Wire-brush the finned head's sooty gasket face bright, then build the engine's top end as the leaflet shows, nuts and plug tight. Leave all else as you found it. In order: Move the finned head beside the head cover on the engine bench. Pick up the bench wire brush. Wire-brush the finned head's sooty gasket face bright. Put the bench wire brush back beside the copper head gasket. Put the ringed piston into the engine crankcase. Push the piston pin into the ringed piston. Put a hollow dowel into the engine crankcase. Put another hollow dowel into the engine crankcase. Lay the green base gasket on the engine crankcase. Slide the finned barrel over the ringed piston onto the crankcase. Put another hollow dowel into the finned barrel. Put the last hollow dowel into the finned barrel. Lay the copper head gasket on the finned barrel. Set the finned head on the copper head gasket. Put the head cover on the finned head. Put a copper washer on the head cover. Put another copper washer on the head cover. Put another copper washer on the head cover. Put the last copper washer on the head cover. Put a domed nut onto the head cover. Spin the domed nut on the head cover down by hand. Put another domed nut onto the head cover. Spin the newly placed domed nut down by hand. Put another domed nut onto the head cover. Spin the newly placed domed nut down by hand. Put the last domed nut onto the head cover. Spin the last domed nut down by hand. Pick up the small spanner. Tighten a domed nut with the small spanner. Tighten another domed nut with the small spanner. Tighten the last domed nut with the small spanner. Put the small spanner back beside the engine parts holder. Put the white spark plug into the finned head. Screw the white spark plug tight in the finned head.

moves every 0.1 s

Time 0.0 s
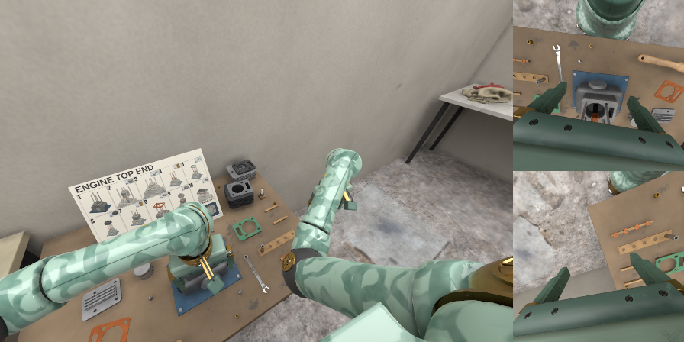C541 R556634351500600500409500459110e524600291 L469627297500600500408500460110e405575263 E477541

hold
E510500
E535500
E565500
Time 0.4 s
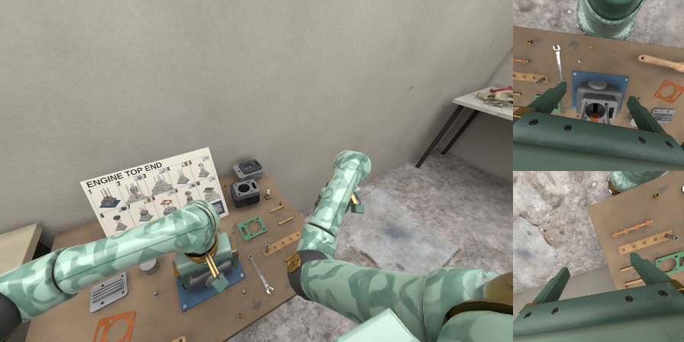C541 R565634346500600500406500466110e528600289 L474627299500600500406500467110e408575269 E481541

E584500
E582500
E558500
hold
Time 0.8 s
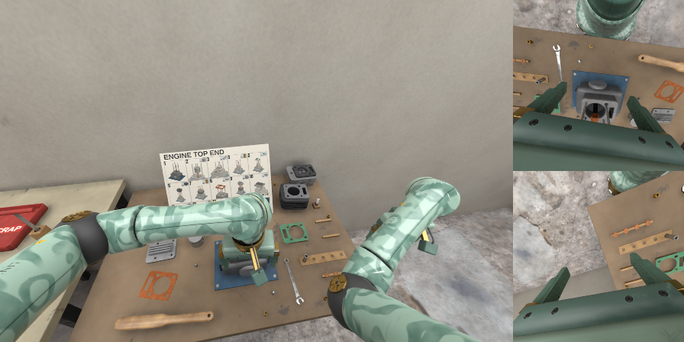C541 R596634322500600500400500494110e544600278 L495627304500600500400500496110e423575294 E498541

hold
hold
hold
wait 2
R512490500498497494460 L496489497500500500460
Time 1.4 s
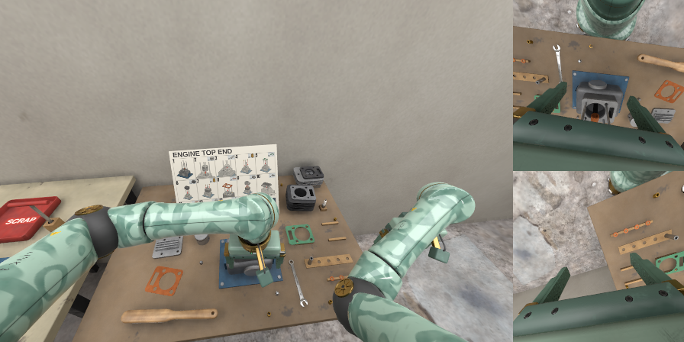C541 R600634318500600500400500499110e546600276 L498627304500600500400500500110e426575297 E500541

R525478500495494486460 L491478494500500500460
R538462500492491478467 L483469493500500500460
R545450499490490473500 L476466492500500500482
R546440498488491471500 L469468492e470476501
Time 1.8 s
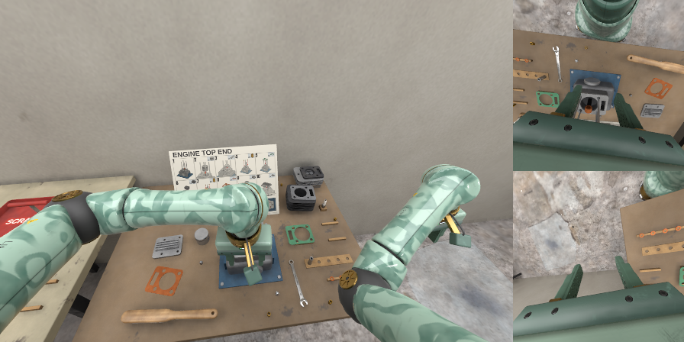C541 R614619318528596492405527486060e550598280 L492615301501600500400501500060e419566300 E500541

R542437497487492472500 L463473493e465480495
R536434495486494473500 L460477494e461481491
R531431493486495474500 L459478495e460481487
R525430491486497475500 L458479495e460483483
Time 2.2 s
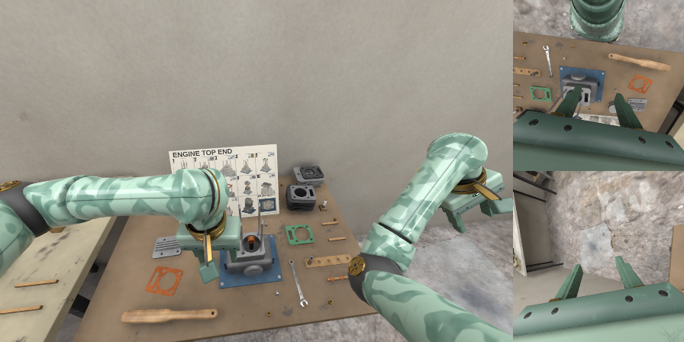C541 R630592317563575480424556469060e555593286 L476605299501600500400501500060e403558296 E500541

R520428490486499476500 L459479495
R514426488486501476500 L466483495
R509425486485503477500 L474487497
R503426485485504478500 L484491498
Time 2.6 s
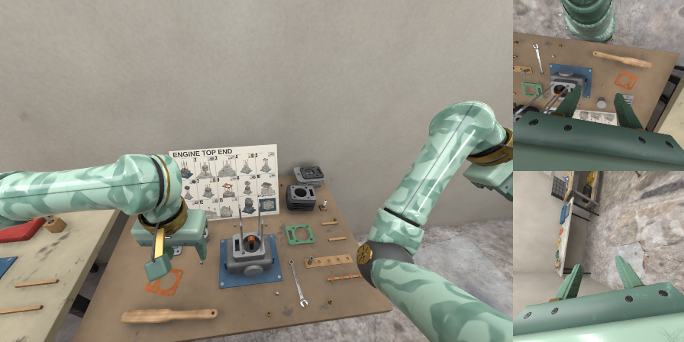C541 R636565313582548469443570458060e560588291 L462599297501600500400501500060e390552289 E500541

R497427484486505479500 L492495499
R490427482486507479500 L497498499
R485428481486509479500
R479431480486511480500
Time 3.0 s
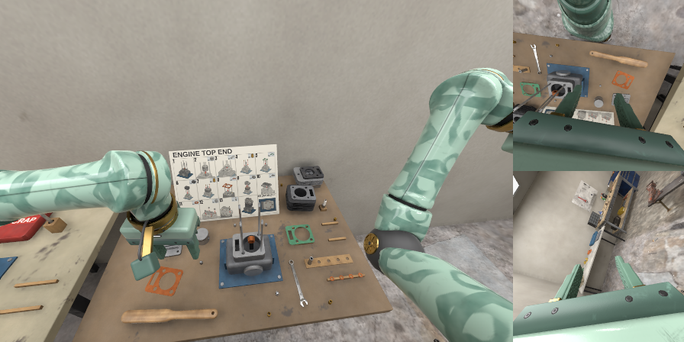C541 R632531306588510454463575446060e563583294 L459597297500600500400500500060e387551287 E500541

R473433479487513481500
R467436478488515482500
R462439478489516483500
R456443478489518484500
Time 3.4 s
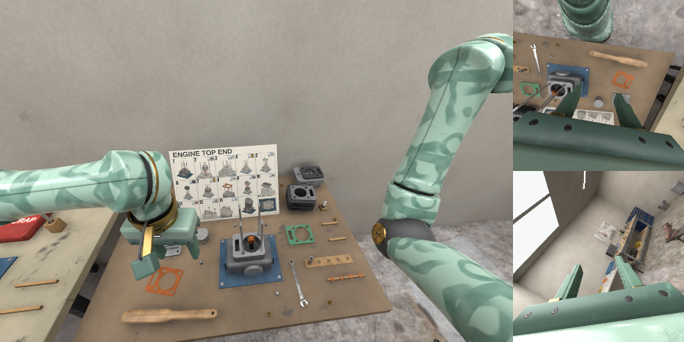C541 R619504297576479438471574439060e567578298 L459597297500600500400500500060e387551287 E500541

R451447478490519484500
R446452478492521485500
R441457478493523485500
R437464479495524486500
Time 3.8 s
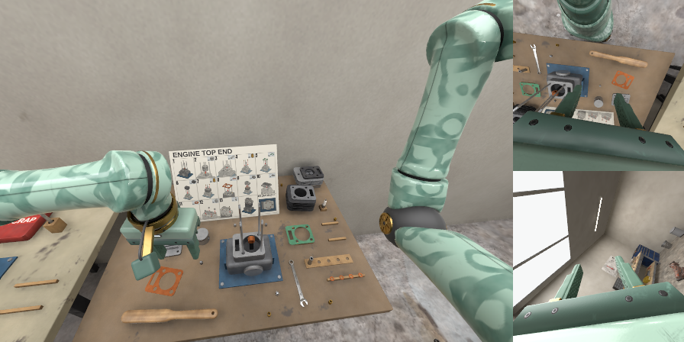C541 R597483287548457424469573439060e570572300 L459597297500600500400500500060e388551287 E500541

R434471481497525487500
R430478483499527487500
R426486486501529487500
R424495489504530488500
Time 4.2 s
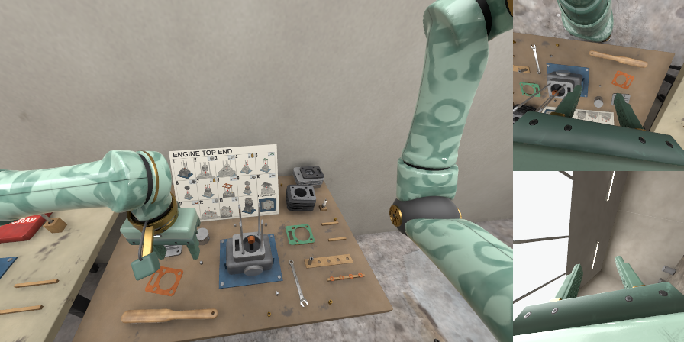C541 R568474280509451413462579451060e573567302 L459597297500600500400500500060e388551287 E500541

R424503493507530488500
R425513498511530488500
R427522504514530488500
R431532510517530488500
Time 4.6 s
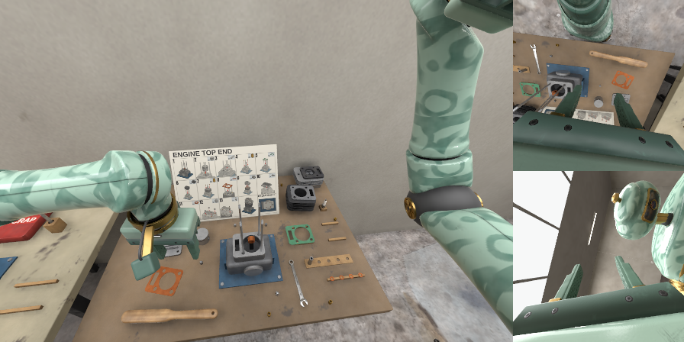C541 R536478279465466413461590480060e578561303 L459597297500600500400500500060e388551287 E500541

R437540516520530487500
R446549523523528486500
R455555529525526485500
R467561535526524483500
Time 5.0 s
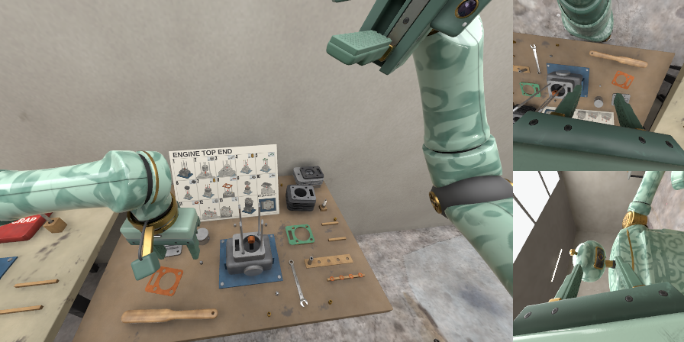C541 R513498287430501429479595523060e586555302 L459597297500600500400500500060e387551287 E500541

R478564540527522481500
R493564544527519480500
R505562546526516479500
R517559547525514477500
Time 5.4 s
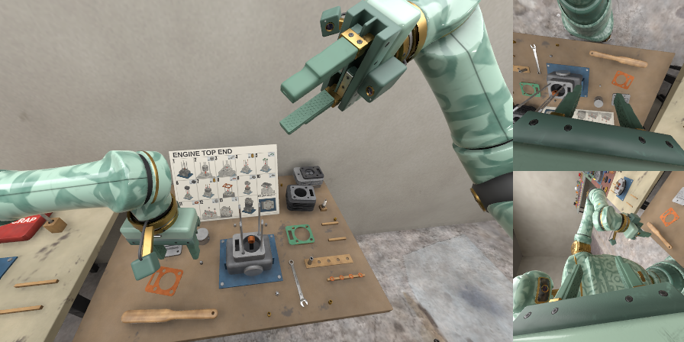C541 R507524304421544458514580558060e597548299 L459597297500600500400500500060e387551287 E500541

R527557547524513476500
R537552544521512476500
R545547542519510475500
R552542539517509475500
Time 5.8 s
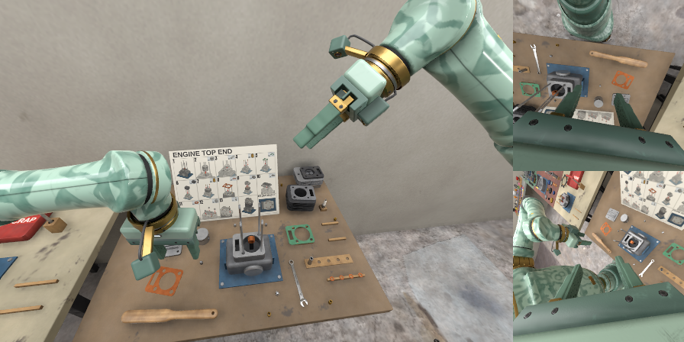C541 R521547323437577489547549574060e607540293 L459597297500600500400500500060e387551287 E500541

R557537536516509475500
R563532532514508475500
R564526527511508475500
R555519520508506479500
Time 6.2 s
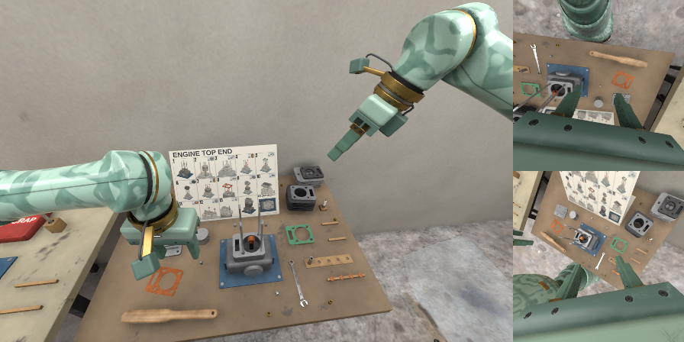C541 R546561337467594512566514574060e615534286 L459597297500600500400500500060e387551287 E500541

R541513512506505485500
R522506506503503492500
R508502501
R501500500500500499500
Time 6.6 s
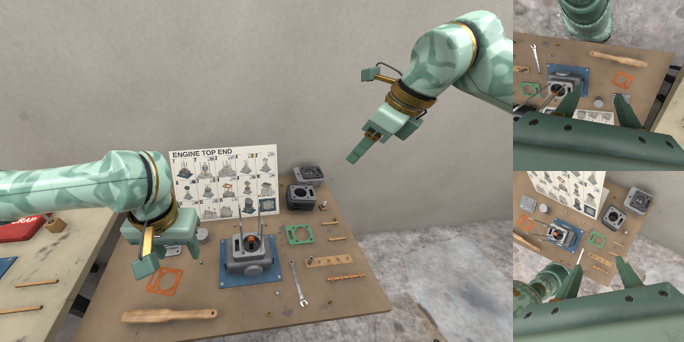C541 R557564340481596518570500571060e618533283 L459597297500600500400500500060e387551287 E500541

hold
hold
L501499501
L502498504501499499500
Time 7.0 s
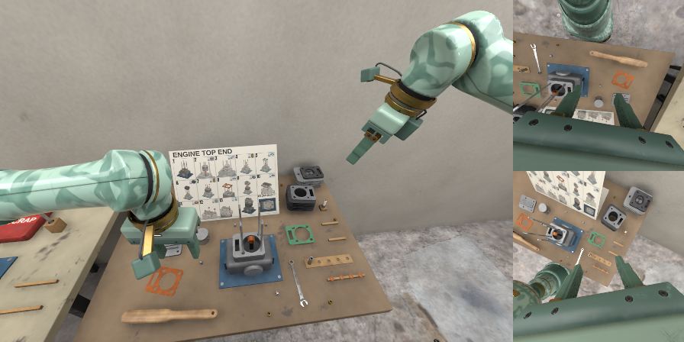C541 R557564340481597518570500572060e618533283 L459597297500600500400500500060e388551287 E500541

L503498508503499497500
L505497512506499496500e497499498
L507494516508498495500e498497499
L510491521510498494500e499495500
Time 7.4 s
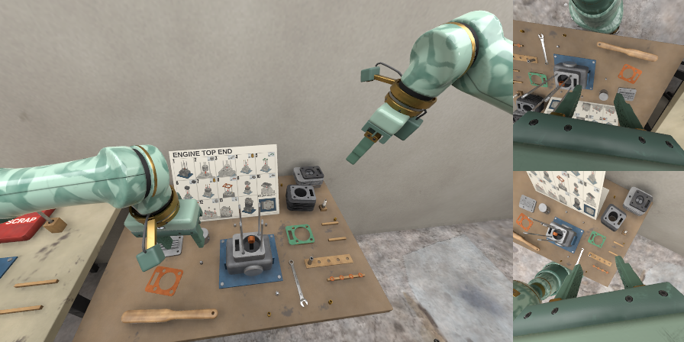C541 R557564340481597518570500572060e618533283 L461595302505600507400505498060e387550287 E500541

L512489526511498492500e498495499
L513485531514498491500e497494499
L513481536517498490500e496494498
L514475540520500489500e495493497
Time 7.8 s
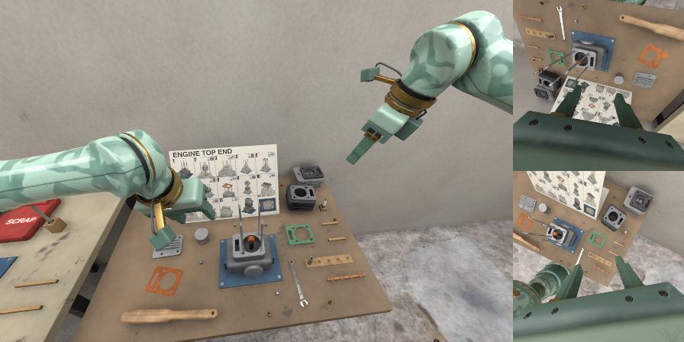C541 R557564340481597518570500572060e618533283 L467588317518594530402520498060e386548287 E500541

L515468543522501488500e495492497
L515460545525502488500e495492497
L514452546528503488500e495492496
L513443546532505489500e493491495
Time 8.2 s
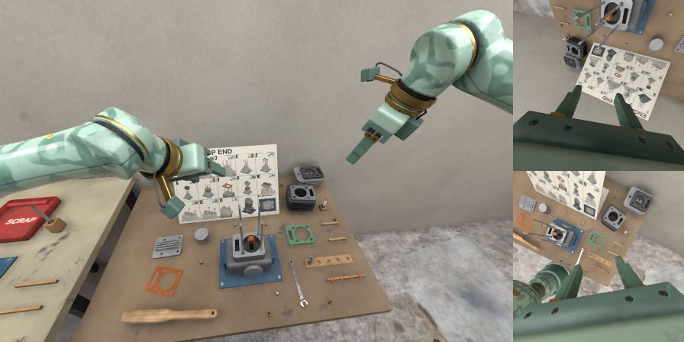C541 R557564340481597518570500572060e618533283 L473571336534573560407534512060e385544286 E500541

L512434542535507490500e494491495
L511425537538509493500e494491495
L509419530540510495500e493490494
L508413520543511498500e493491494
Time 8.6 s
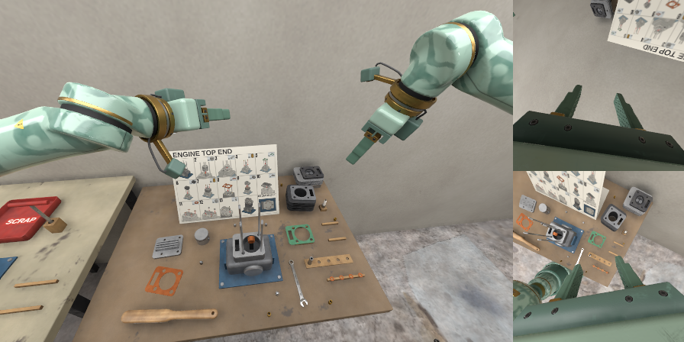C541 R557564340481597518570500572060e618533283 L476544349547535581412530538060e383540284 E500541

L507411508545512501500e495490494
L506411496547512505500e494491493
L506414484548511509500e494490493
L507423473549510513500e494491493
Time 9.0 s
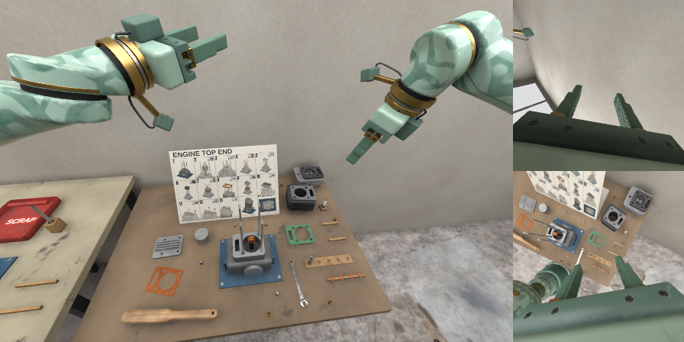C541 R557564340481597518570500572060e618532283 L480504348562480576422484560060e380535282 E500541

L508434465549509516500e494493493
L509445459550508520500e495493493
L510459457549506523500e495492493
L509473458548503526500
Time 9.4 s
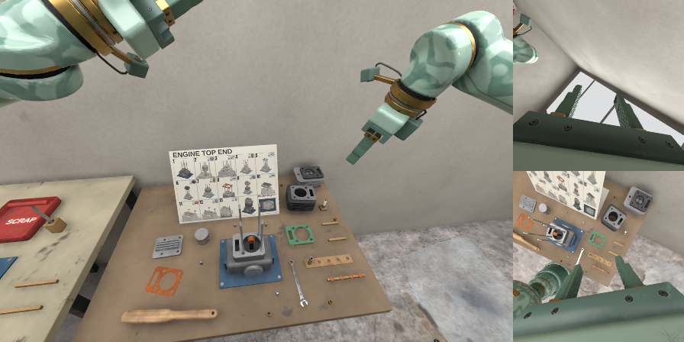C541 R557564340481597518570500572060e618533283 L483485334577459549438433541060e378531278 E500541

L509488462546501529500
L506498470543498530500
L503507479541496531500e495491492
L499514489538493532500e497493494
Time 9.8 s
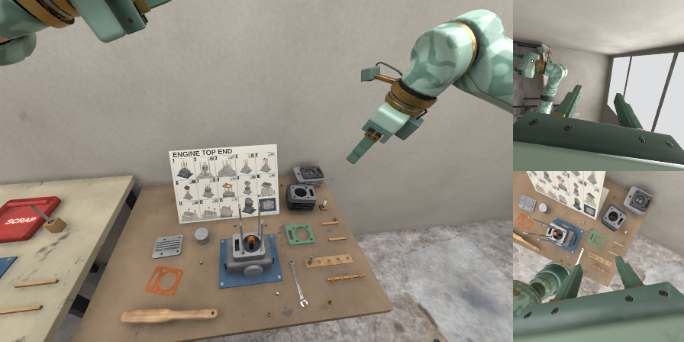C541 R557564340481597518570500572060e618532283 L485483320593476527482404479060e376527275 E500541

L493517499535491532500e495496493
L488518508532489532500e496494493
L482518514529487531500e496493492
L476515520526485530500e496494492
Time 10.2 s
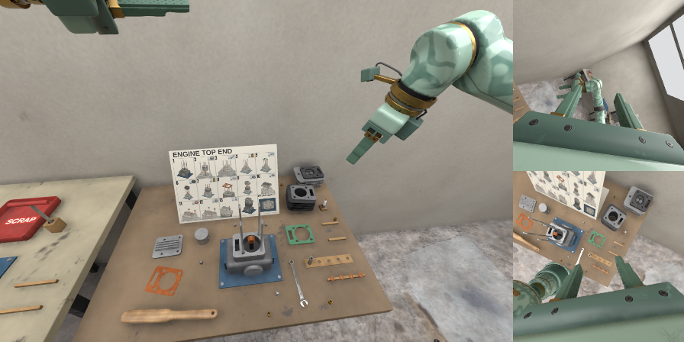C541 R557564340481597518570500572060e618532283 L479491324592505539529426440060e374524272 E500541

L472510523523484528500e497493493
L468507524520484526500e496494492
L465503524517484523500e496495492
L464500522514483521500e498496495
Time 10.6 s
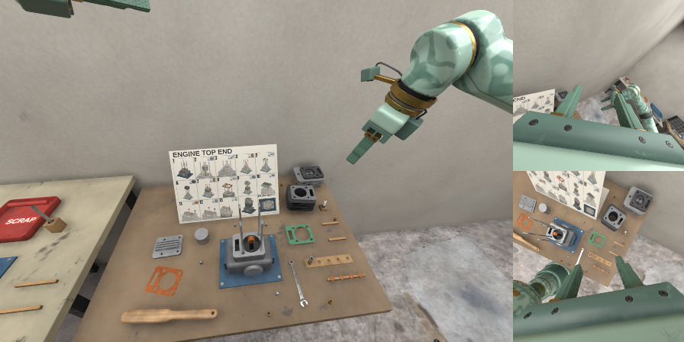C541 R557564340481597518570500572060e618532283 L465494334575521562565462434060e373522268 E500541

L464497520512483518500e498496495
L464495518510484516500e498496495
L466494514508486514500e497497494
L470494511506488511500e499498497
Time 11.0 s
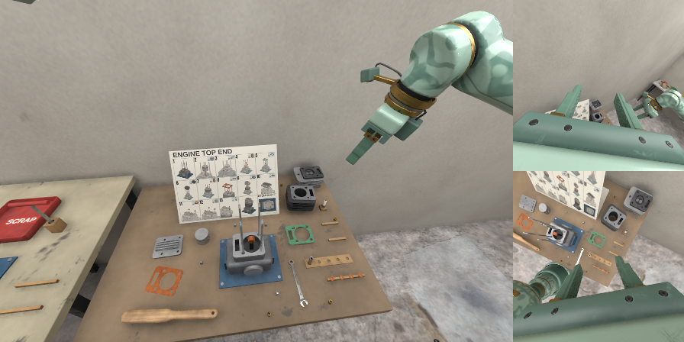C541 R557565340481597518570500572060e618533283 L451492341554526580584487447060e372521266 E500541

L474493509505489509500e498498496
L479494506504491507500e499498497
L484495504503493506500e499499498
L489496502502495504500e500500500
